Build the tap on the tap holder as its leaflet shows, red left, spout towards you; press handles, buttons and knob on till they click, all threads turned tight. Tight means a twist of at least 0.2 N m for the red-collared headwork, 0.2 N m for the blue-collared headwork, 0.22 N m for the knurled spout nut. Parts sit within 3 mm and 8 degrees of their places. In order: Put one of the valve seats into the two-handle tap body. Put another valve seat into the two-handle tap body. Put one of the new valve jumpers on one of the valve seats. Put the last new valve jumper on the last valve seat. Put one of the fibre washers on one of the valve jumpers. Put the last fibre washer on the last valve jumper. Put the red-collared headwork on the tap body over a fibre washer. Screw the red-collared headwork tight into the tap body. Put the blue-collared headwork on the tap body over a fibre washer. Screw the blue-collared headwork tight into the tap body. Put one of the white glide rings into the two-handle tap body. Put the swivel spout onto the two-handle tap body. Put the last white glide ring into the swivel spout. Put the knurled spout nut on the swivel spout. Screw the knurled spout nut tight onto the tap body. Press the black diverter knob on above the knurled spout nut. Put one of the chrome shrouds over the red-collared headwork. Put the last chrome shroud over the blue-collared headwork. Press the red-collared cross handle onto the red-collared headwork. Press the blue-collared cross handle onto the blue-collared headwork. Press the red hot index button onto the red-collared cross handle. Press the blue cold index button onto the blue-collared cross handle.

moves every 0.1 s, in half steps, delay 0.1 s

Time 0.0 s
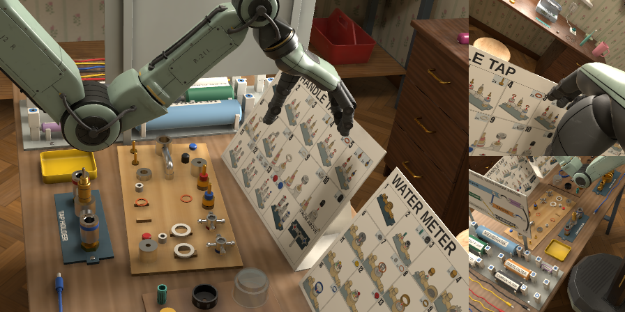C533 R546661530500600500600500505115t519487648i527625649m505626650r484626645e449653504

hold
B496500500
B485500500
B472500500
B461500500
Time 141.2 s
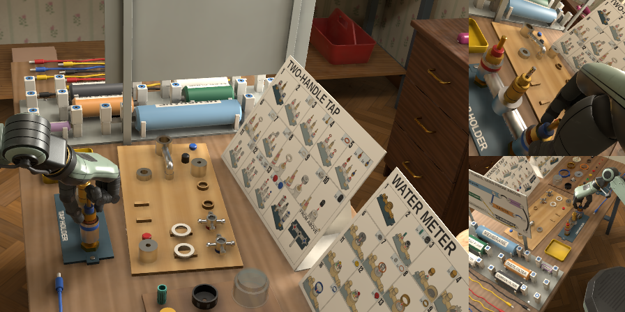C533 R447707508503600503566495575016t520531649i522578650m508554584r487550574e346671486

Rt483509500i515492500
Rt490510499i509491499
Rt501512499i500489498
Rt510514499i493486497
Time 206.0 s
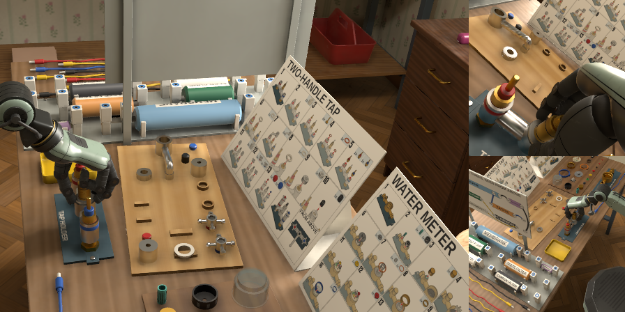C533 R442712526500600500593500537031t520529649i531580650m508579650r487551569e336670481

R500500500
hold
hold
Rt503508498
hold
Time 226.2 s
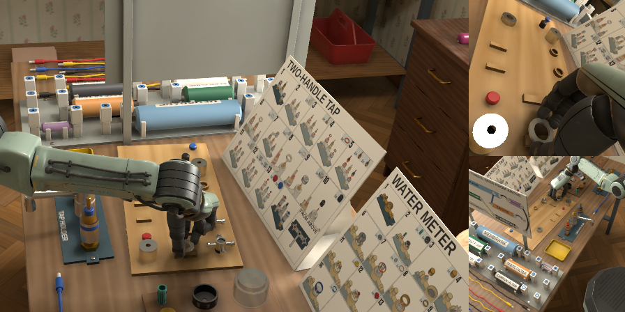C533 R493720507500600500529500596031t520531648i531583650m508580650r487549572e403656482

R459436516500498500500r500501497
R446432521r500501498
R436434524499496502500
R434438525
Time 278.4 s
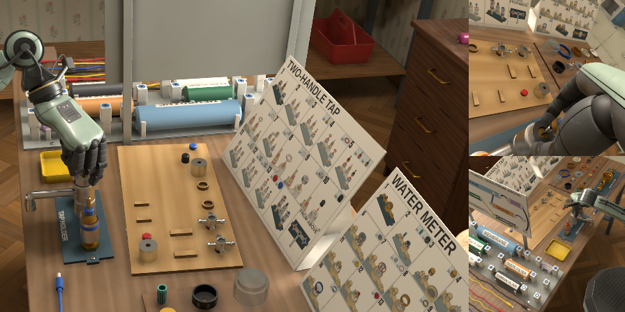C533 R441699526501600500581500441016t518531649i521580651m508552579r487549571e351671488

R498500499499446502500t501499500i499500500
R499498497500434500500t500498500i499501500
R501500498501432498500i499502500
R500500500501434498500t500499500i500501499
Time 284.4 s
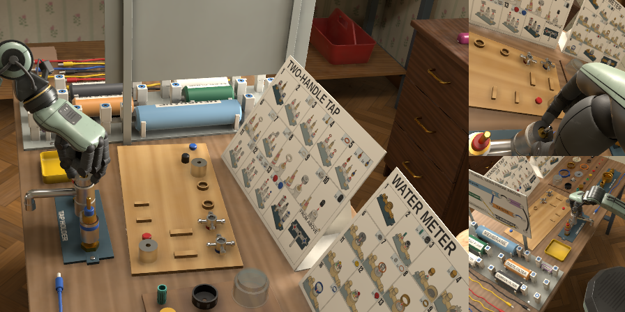C533 R441699526501600500591500460015t518532648i520580650m508552577r487549569e347671485

R499498502499554502500t500499500i500501500r500499502
R501498503499510502500
R502498501499462502500t500499500
R499500497500440500500t500499500i500500499
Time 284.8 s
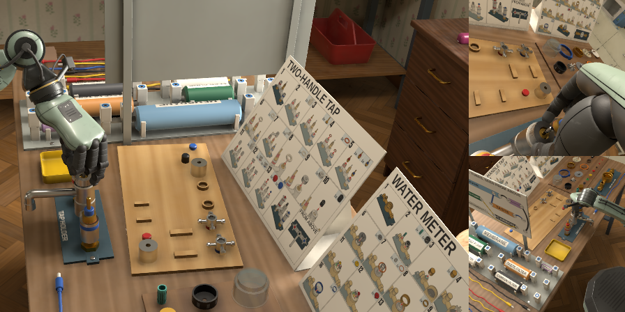C533 R442699526499600500588501452018t518530648i520581650m508552579r487548571e350671487

R499500497501434498500t500498500i500501500
R500500500501432498500t500499500
R500500500501436498500i499502500m500500502r500500502
R500500500501440498500t501500500m500500506r500500505
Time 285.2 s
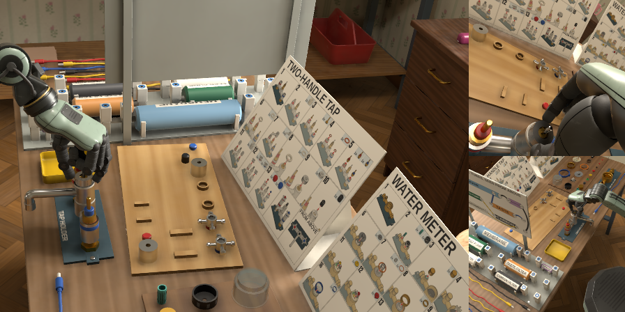C533 R441699526500600500600500501019t518529648i520583650m508552580r487548572e341671481

R500500500500440500500i500501500m500500507r500500506
R500498500502440501500m500500506r500500505
R500498500503442499500t501500500r500500503
R501500498501442498500m499500503r500500502
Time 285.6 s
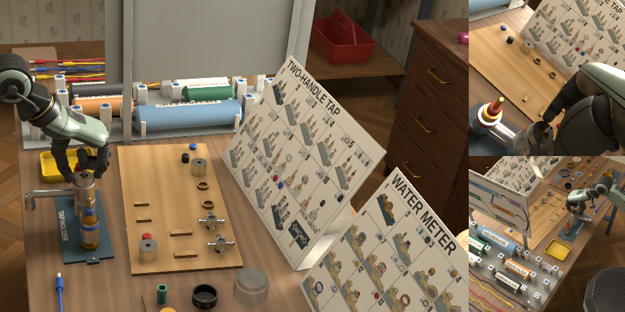C533 R441699526500600500591500541020t519529648i520584650m508552587r487548578e340671483

R500500500500442500500r500500502
R500500500499440502500t500503500i500496500m500501502
R503500499499440502500t500504500i500495500
R503500499502472501500i500495500
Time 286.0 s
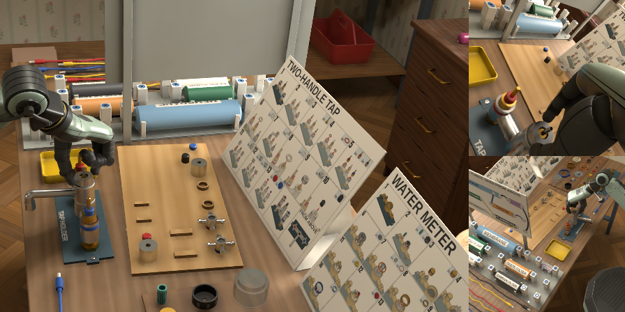C533 R441699526501600499559500581018t519530648i520582650m508552589r487548580e348671486

R500500500502524501500t500499500i500499500
R497500501499554502500t501506499i501494499m500500499r500500499
R497500501500560500500t502512497i502489497m500499496r500500496
R500500500500560500500t501515497i502485496
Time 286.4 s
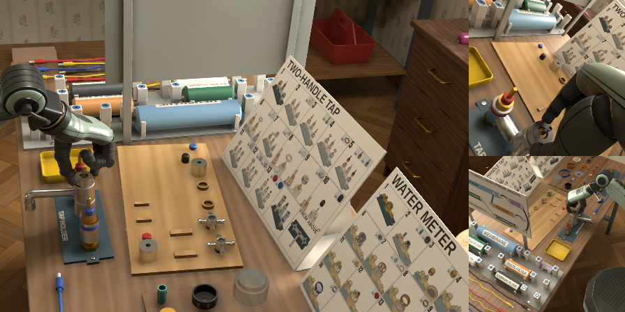C533 R441699526500600500580500560015t519532648i521579650m508553588r487548579e342671484

R501500498500560500500m500500496r500500496
R501500498498560499500t502514497i502485496m500500496r500500497
R500500500499560497500m500500496r500500497
R500500500501560498500m500500496r500500497
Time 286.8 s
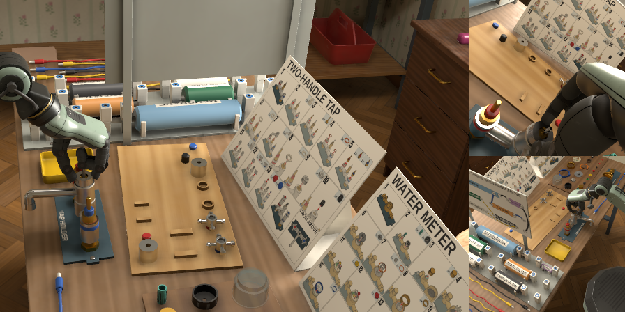C533 R441699526500600500598500517013t518533648i521578650m508552583r487548574e339671482

R500500500500560500500t503514497m500500496r500501497
R500500500498564499500
R500500500498566499500m500500496r500501497
R500500500499566502500t502509498i501491498m500500498r500500498
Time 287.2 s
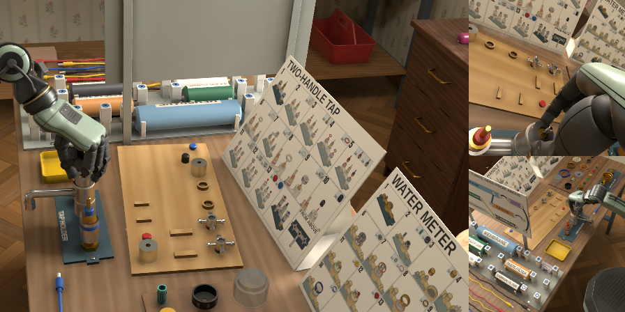C533 R441699526501600500597499475013t519533648i521578650m508552579r487549571e343671482

R500500500499564502500t500502500i500498500m500500501r500500501
R500500500500546500500t500499500i500501500
R500500500500498500500
R500500500499454502500t500499500m500500501
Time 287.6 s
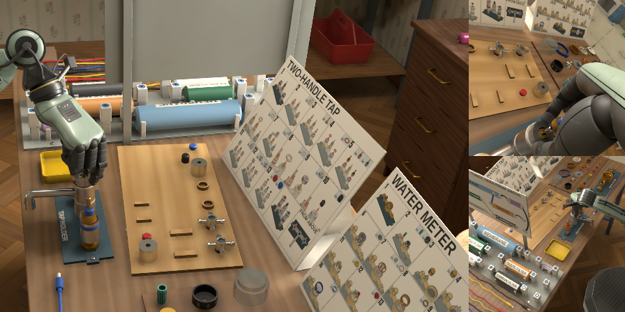C533 R442699526501600500581500441016t518532649i521580650m508552579r487549571e352671489

R499500497499436502500t500499500i500501500
R498500499500432500500t500498500i500502500
R500500500501432498500
R501500503503436499500i500500499
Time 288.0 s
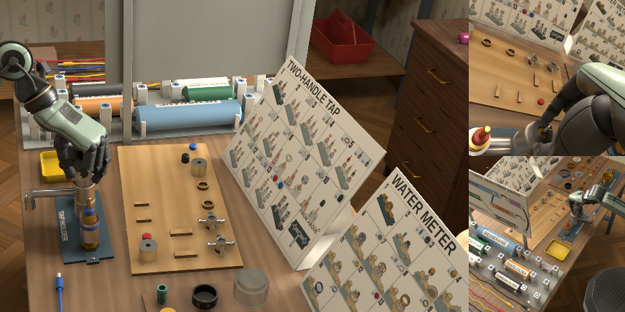C533 R441699526499600499600501491019t518529649i521582650m508552580r487549572e342671482

R502498501503438499500m500500502r500499501
R500498500501440498500i499501500m500500505r500499504
R500500500501442498500t501500500m500500507r500499506
R500500500503442499500m499500507r500500506
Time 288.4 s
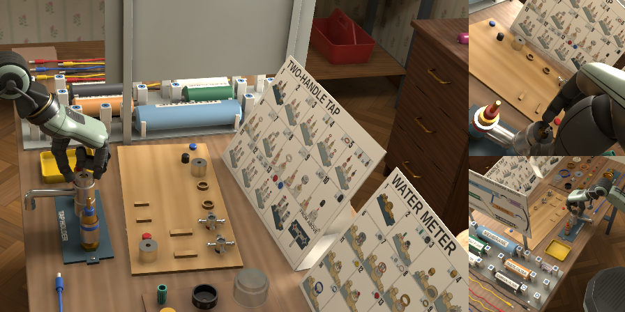C533 R441699526500600499593500537019t519529648i520583650m508552584r487548575e339671482

R502498501502440501500m500500503
R500498500500440500500i500499500m500501503r500500503
R501500498500440500500t500504500i500495500
R501500498502442501500r500500501
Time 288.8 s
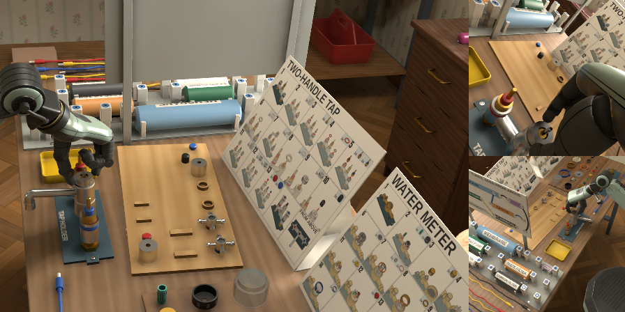C533 R441699526501600499570500571020t519529648i520583650m508552588r487548579e343671485

R502500501502460501500t500504500i500495500
R502500501t500501500i500498500
R500500500499498502500t500506498i501493498m500500499r500500498
Rt501513497i502488497m500499496r500500496
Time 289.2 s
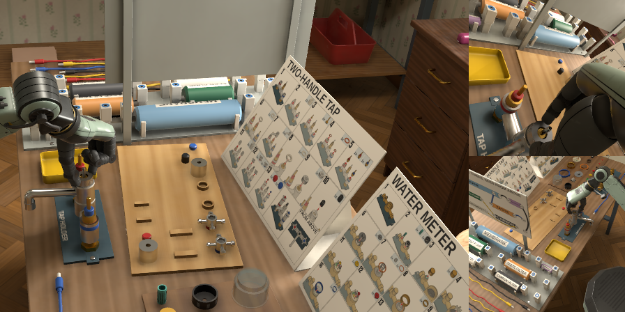C533 R442699526500600500552500586016t520531649i520579650m508553589r487548580e350671486

R500500500500502500500t501516496i503485496
R500500500500522500500i502486496m500500496r500500496
R500500500499548502500i502485496m500500496r500500497
R498500499500558500500m500500496r500500497
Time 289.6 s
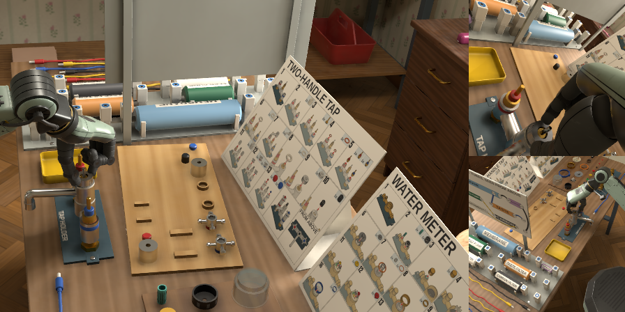C533 R442699526499600500566501575014t519533648i521578650m508553584r487548575e346671486

R498500499501560498500i502486496m500500496r500500497
R500500500501560498500
R500500500500558500500m500500496r500501497
R500500500498558499500
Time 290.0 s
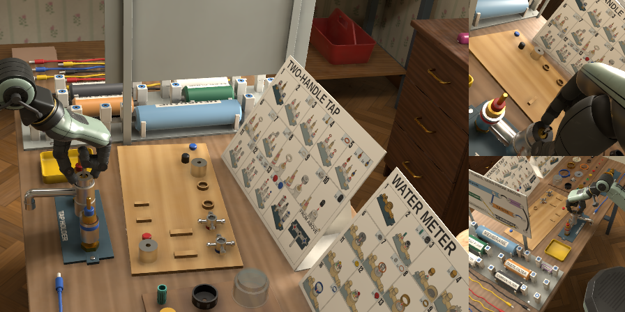C533 R441699526500600500591500543014t518533648i521578650m508553580r487548572e340671483

R500500500498560499500t504515496m500500497r500501497
R500498500500560500500m500501498r500501498
R500500500500560500500
R499500502500564500500m500501499r499502499
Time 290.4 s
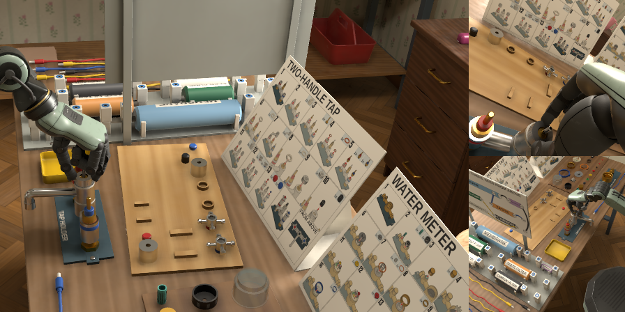C533 R442699526500600500600500498014t519533648i521578650m509553577r487550569e341671481

R499500502500566500500
R499500502500566500500t502508498i501492498r500501500
R499498502499564502500t500501500i500499500r501499501
R499498502499538502500t500499500i500501500
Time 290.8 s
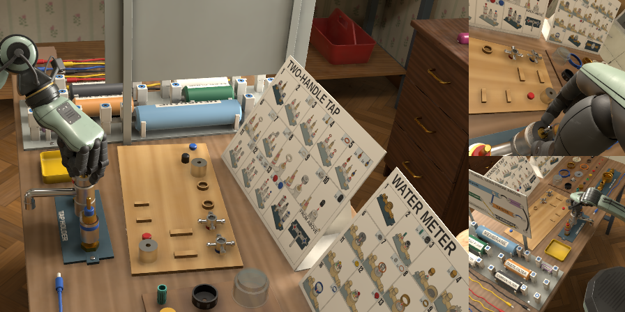C533 R441699526501600501586500449015t519533648i521578650m509554576r486552568e348671485

R501500503499486502500
R500500500499448502500t501499500
R499500497499436502500t500499500i500501500
R499500497500434500500t500498500i500501500
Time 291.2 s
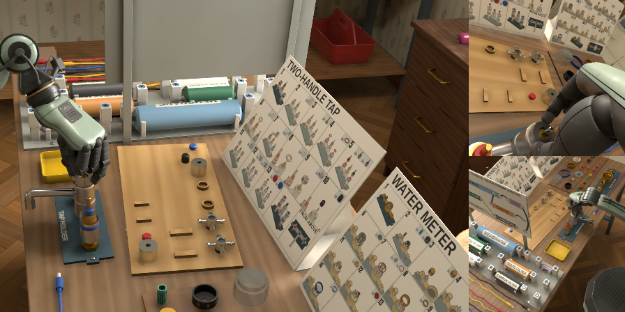C533 R441699526500600500595500468018t519530648i521581650m509554576r487550569e346671484

R500500500501432498500t500498500i500501500
R501500503501436498500t500498500
R500500500502438501500t500499500m500499501
R498500499502440501500t500501500i499501500m500499506r500498505
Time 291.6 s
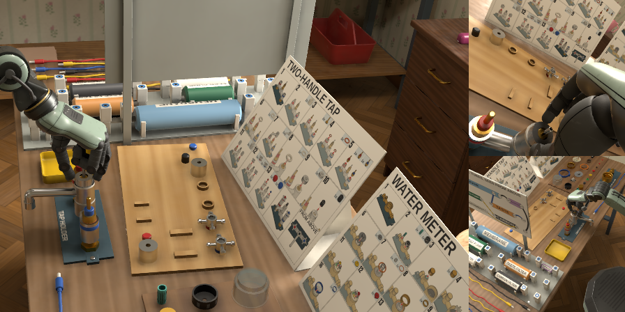C533 R441699526499600499599501517020t519528648i521582650m509554576r487550569e340671482

R500500500501440498500t500501500m500498509r500499506
R502500501501440498500m499500510r500499507
R502500501502442501500i500501500m500500503r500500506
R500500500502442501500i500497500m499501505r500499505
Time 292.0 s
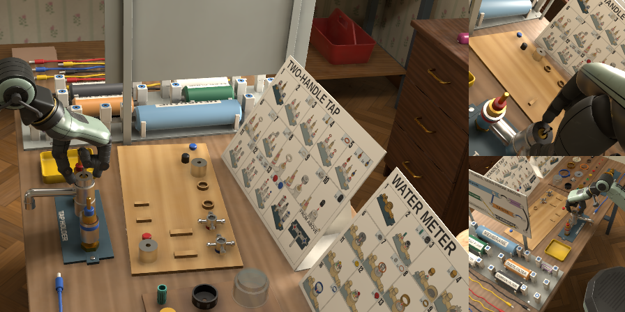C533 R441699526500600500581500559020t519529648i520583650m508552586r487549576e342671484

R501500498502440501500t501500500i501494500
R501500498499448502500
R500500500499492502500i501494500
R500500500502538501500t500503500i500496499
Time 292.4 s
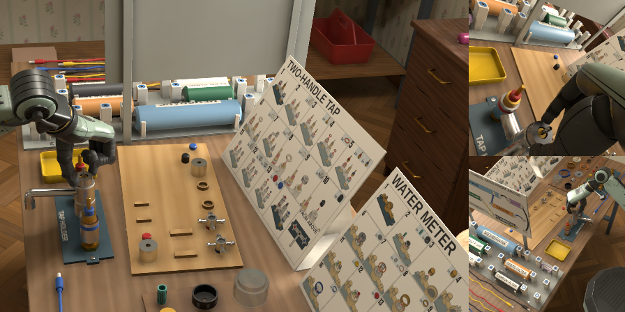C533 R442699526500600500560500580018t520529648i521579651m508553589r487548579e348671486

R498498499500558500500t501508499i501492498m500500498r499501498
R496498498500562500500t501513497i502487496m501500496r500500496
R498500499500560500500t502514497i502484495
R500500500500560500500t502515497i502482495m500500496r500500496
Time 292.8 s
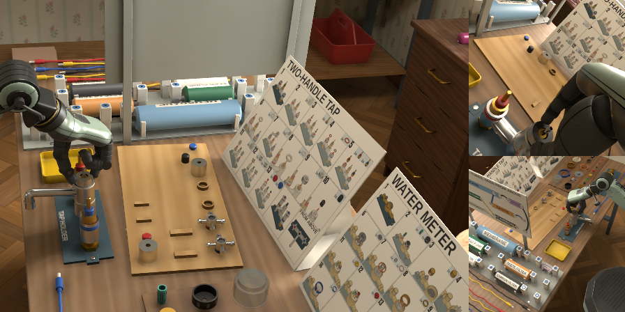C533 R442699526499600500589500547015t519532648i521578650m508553586r487548576e340671483

R500498500501562498500m500500496r500500497
R498498499499560497500m500500496r500500497
R498500499498560499500m500500496r500501497
R500500500500562500500i503483495m500500496r500501497
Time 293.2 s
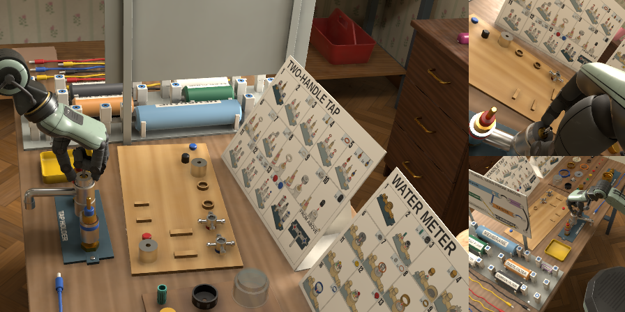C533 R441699526500600500600500508014t519532648i520578651m508553582r487548573e340671481

R500500500500564500500
R498500499500566500500t502513497m500500498r500501497
R499500502499566502500t501507499i500492498r500500499
R499500502499564502500t500499500i499500500m500500502r500500501
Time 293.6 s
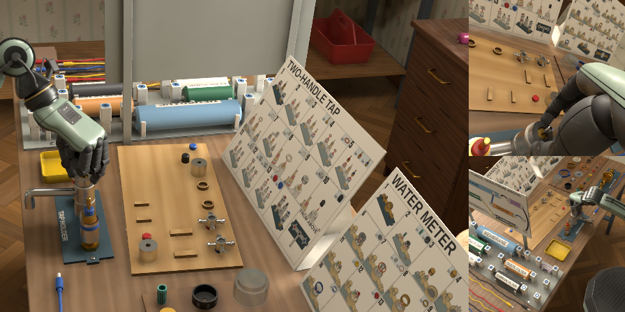C533 R441699526500600501591500458015t519532649i521578651m508553578r487550569e346671484

R499498502497528501500i499500500m500500502
R499498502497476501500t501499500i500501500
R499500497500446500500t501499500
R499500497500434500500t500498500i500501500
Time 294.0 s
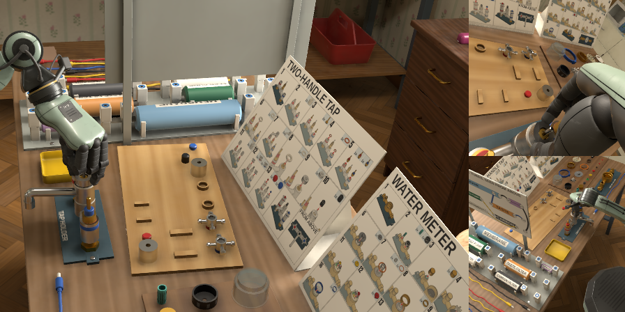C533 R441699526500600500591500458017t519530649i520580651m508553580r487550571e348671485

R500500500500432500500t500497500i499503500
R500500500502434501500t500498500i499503499
R500500500503436499500
R502498501501440498500r500500501
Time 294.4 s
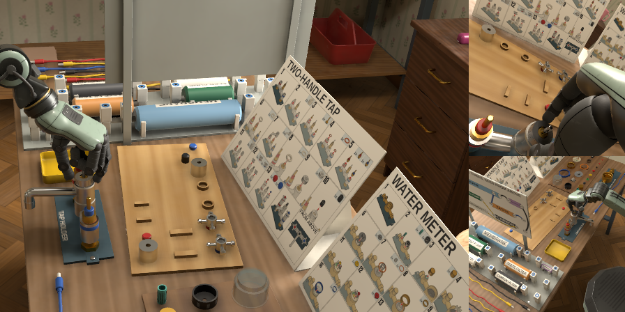C533 R441699526499600500600501502021t519528649i520583650m508553580r487550571e342671482

R500498500501440498500t500501500i500501500m500500503r500499504
R500498500503440499500t501501500m500501504r500499506
R500500500503442499500m500501505r500499506
R502500501500442500500i500499500m500501504r500500505
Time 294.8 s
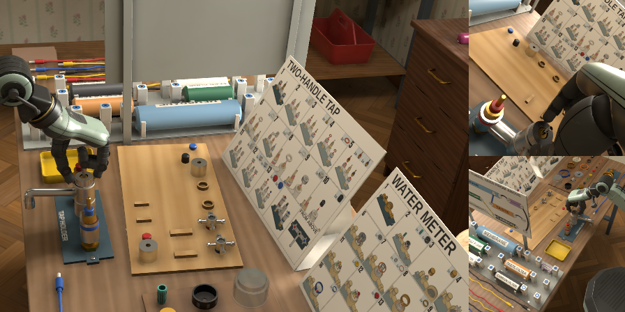C533 R441699526500600500586500552021t519529649i520584650m508553584r487548577e340671484

R500500500500440500500t500502500i500497500m499499506
R501500498502440501500t500505500i500495500
R501500498501454503500i500495500
R502500501499502502500t500499500i501495500m500500501
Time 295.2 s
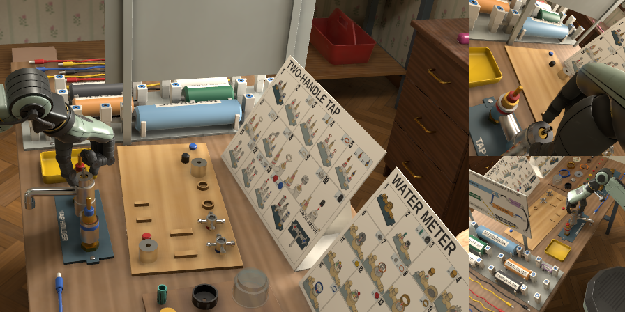C533 R441699526500600500557500582017t520531649i520581650m508552589r487549579e348671486

R502500501500546500500t500502499i500497499
R497500501500560500500t501509498i501493498m500500498r500500498
R496500500500560500500t502516497i501488497m500500496r500500496
R500500500500560500500t502517496i502486496
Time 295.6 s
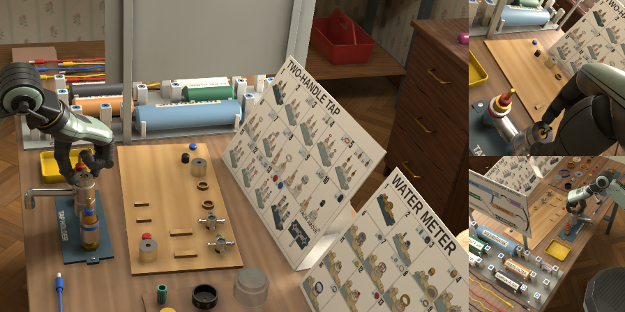C533 R441699526499600500584500554014t519533648i520580650m508552588r487549578e341671484

R503500499501560498500i502485496m500500496r500500496
R501500498499560497500t504515496m500500496r500500497
R500498500498560499500m500500496r500500497
R500500500500560500500m500500496r500501497
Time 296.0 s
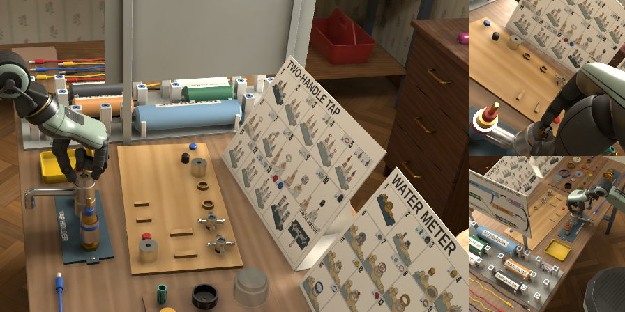C533 R441699526500600500599500511013t517533648i521578650m508553583r487549573e340671481

R500500500500562500500t505512497i501488497m500500496r500501497
R500500500500566500500t506514497i501487497r500501497
R500500500500568500500t506513497i502488497m500500498
R500500500497566501500t503505499i501495499m500500501r499500500
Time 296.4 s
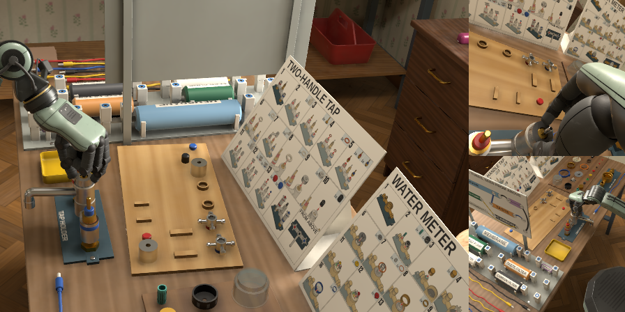C533 R441699526500600501595500468013t516533648i521578650m508553579r487550570e345671483

R500500500497562501500t501500500i500500499r500500502
R500502500499542502500t502499500i499501500m500500502
R499502502
Rt503499500i500501500
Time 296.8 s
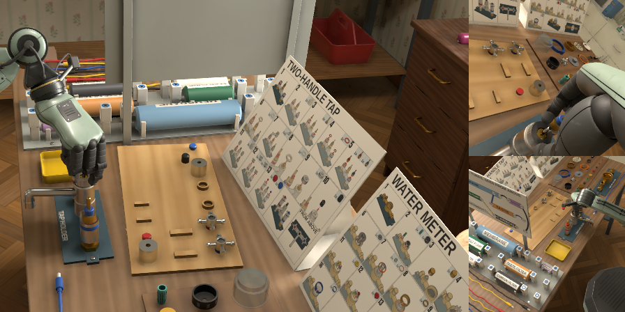C533 R441698526500600500576500435017t515531648i521581650m508553580r487550572e354671490

Rt502499500i500501500
hold
hold
R500500500500486500500
R500500500500468500500
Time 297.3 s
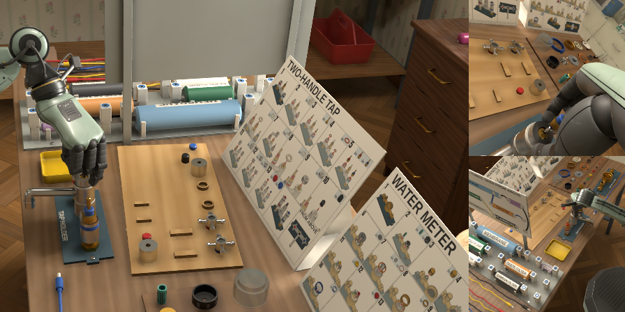C533 R441699526500600500579500439018t517530648i521582650m508553581r487550572e353671489

R500500500500452500500i499500499
R500500500500442500500i499499499
R500500500503436499500
R500500500503436499500t503500501i500500501m500500509r500499508
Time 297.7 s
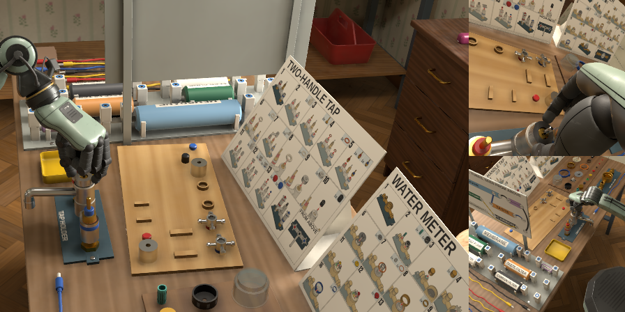C533 R441699526499600499596501471018t517530648i520582649m508553581r487550572e347671485

R498500499501438498500t503504501i500498501
R500500500501440498500i500497501r500499507
R500498500501460498500t501505500i501494500
Rt500504499i501495499
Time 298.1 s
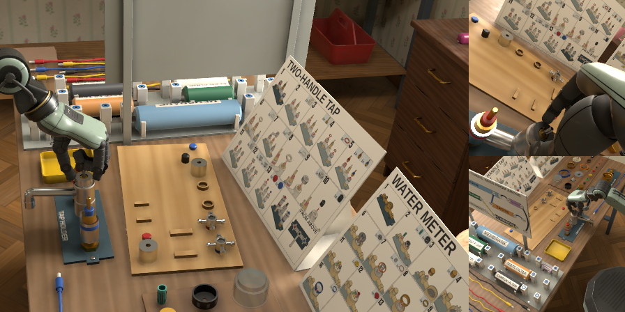C533 R441699526500600499598500518016t520532649i520581651m508552589r487548580e340671482

Rt500515496i503485496m500500497r500500497
Rt501526492i504475491m500500496
Rt501530490i504471490r500500496
Rt501530490i504471490m500500496r500500496
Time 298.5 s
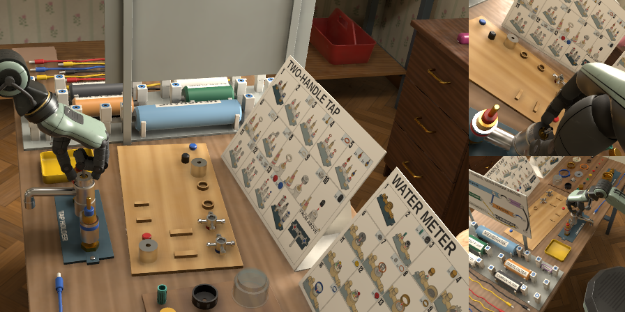C533 R441699526500600500598500519014t521533649i521579650m508553586r487548577e339671481

R501500498500508500500m500500496
R501500498500518500500m500500496r500500497
R501500498500526500500m500500496r500500497
R501500498500532500500
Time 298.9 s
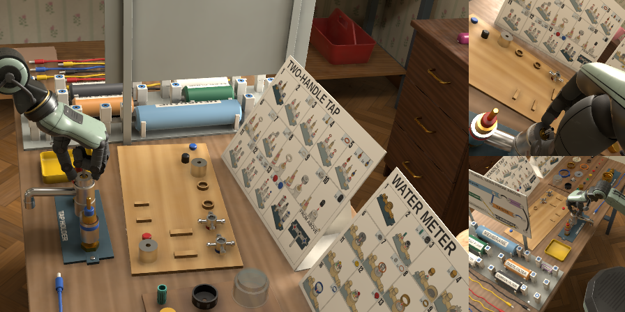C533 R441699527500600500600500510013t519533649i520579650m508553582r487549573e340671481

R501500498500536500500t504530490m500500496r500501497
R501500498500538500500
R500500500500536500500t507528491i504474491m500501497r500501497
R500500500500536500500t509528491m500501498r500501498
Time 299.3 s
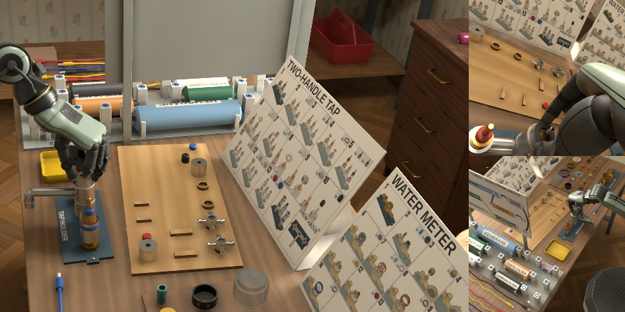C533 R442699527500600500598500482012t514534648i521578650m508553578r487549570e343671482

R501500498499536502500t511530490i504473490
R501498498499536502500t513530490r499502499
R500498500498536499500
R500500500498536499500
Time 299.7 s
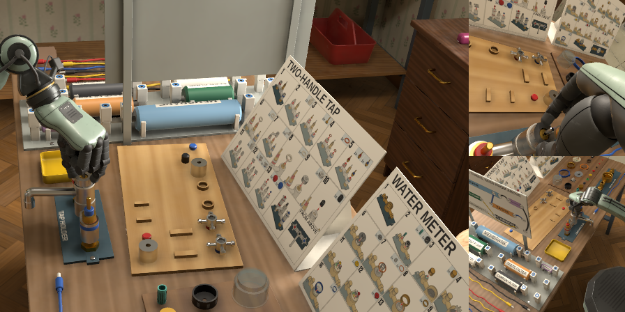C533 R442699527500600500589500454012t511534648i521577650m508554576r486551568e349671486

R501500498499534502500t515529490
R501500498499530502500
R498502499500520500500t517529490i504474490
Rt506520493i504479492
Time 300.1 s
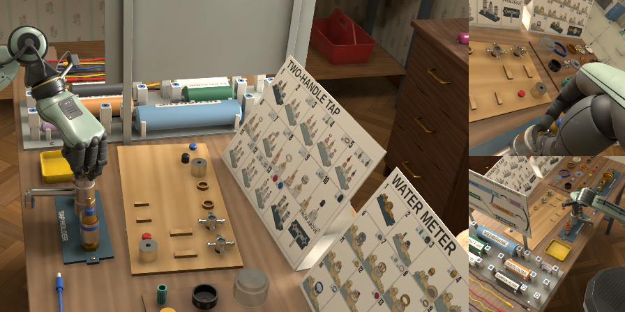C533 R442697526501600500578500437003t515541646i521572649m508554576r486552568e354671490

R497510501499502502500t507522493i504478492
hold
R502500501500500500500t506523492i503477491
hold
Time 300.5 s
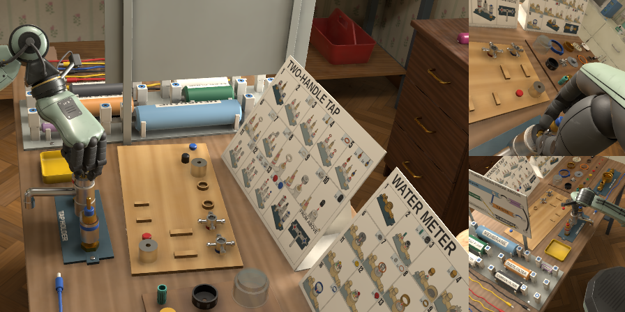C533 R442697526501600500576499436002t516541647i522572649m508554576r486552568e354671490

hold
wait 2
Rt507519493i504481492m500500501r500499501
Rt506506498i501494497m500501504r501498505
Rt505492501i499507500m500499510r501497510
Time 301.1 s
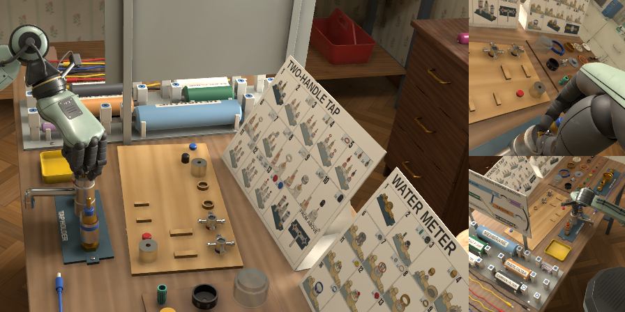C533 R442697526501600500577500436003t516541647i522572649m508554577r486551569e354671490

Rt504488502i498511501m500499511r501498509
R501502503t504486502i497513502r500499507
Rt503487502i499507501m500499504
Rm499500502
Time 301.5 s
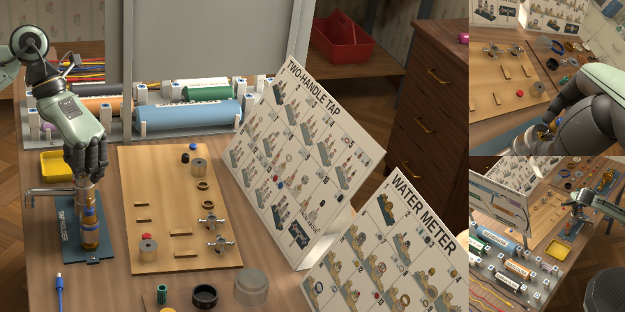C533 R442698526501600500577500436021t520528649i520584650m508553588r487548579e354671490

Rt499500500r500500501
Rt499503500
hold
hold
